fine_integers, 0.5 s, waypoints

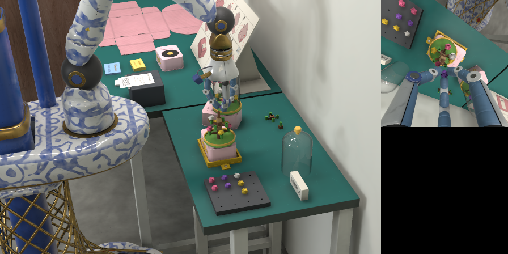R 432 -86 163, -1 0 -100, -1 100 0, 12, tips 0 -14 147, 12 7 146, -12 7 147. Base. Camera 89 -1597 1053, 14 84 -53, 98 -19 -5
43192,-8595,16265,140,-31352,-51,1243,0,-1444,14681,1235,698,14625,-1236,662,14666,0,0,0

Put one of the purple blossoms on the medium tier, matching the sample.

43231,-8399,15065,103,-31360,-95,0,0,-1179,14597,771,460,14474,-771,407,14491,-10,0,4
